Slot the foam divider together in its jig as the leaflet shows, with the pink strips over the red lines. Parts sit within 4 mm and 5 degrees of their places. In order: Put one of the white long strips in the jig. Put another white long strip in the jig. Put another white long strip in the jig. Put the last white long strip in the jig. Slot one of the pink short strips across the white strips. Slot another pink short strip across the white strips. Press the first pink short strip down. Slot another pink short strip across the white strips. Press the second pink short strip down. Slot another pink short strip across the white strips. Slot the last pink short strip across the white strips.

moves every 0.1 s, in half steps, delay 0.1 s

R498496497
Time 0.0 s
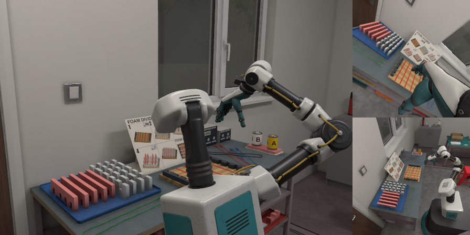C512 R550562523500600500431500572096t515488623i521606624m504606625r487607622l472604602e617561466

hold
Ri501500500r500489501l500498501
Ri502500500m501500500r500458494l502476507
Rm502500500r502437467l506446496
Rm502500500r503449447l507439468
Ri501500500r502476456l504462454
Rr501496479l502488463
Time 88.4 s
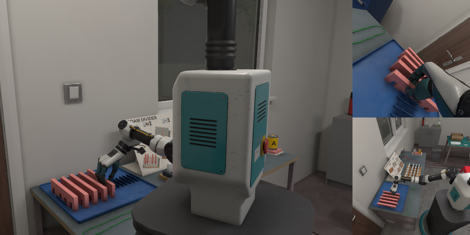C512 R424631539477597502429485431010t515534624i521559626m504559626r490540567l479539559e502582498

hold
hold
R505474497500502500500
R508454497500506500500
R519444500502520499500
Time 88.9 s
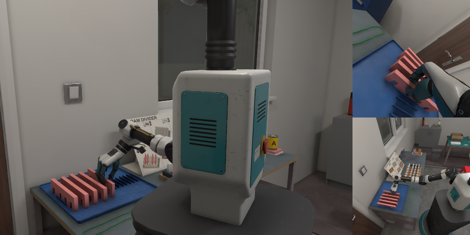C512 R424628539477597502429485432009t515535624i520559625m504559625r490540567l479539559e503582499

R531452499502532499500
R539460501501540497500
R540464502501542497500
R540470502501544497500
R541474504502544499500
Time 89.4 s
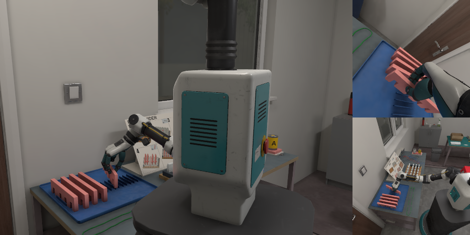C512 R432618540481598509412487454008t515535624i520559626m504559625r490540567l479539559e518589499

R541476504502544499500
R540476507502544499500
R542478509502544499500
R543480510502544499500
R544480512501544497500
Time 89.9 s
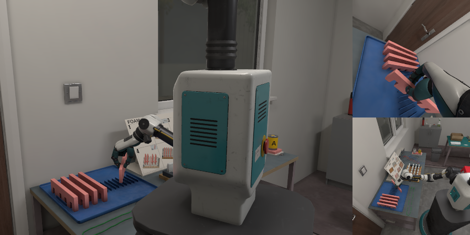C512 R443613543487598517401488493008t515535624i520559626m504559625r490540567l479539559e536593498

R542480513501544497500
R542482516501544497500
R543484515502544499500
R544486516502544499500
R544486519502544499500
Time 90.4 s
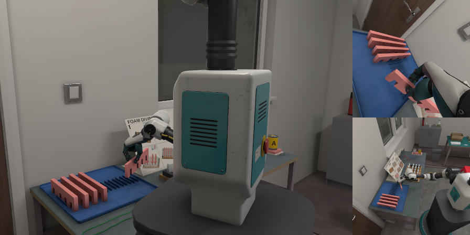C512 R453610547494598520404489526008t515535624i520559626m504559625r490540567l479539559e544592497

R543486522501544497500
R543486522501544497500
R543486522501544497500
R544488524502544499500
R545488525502544499500
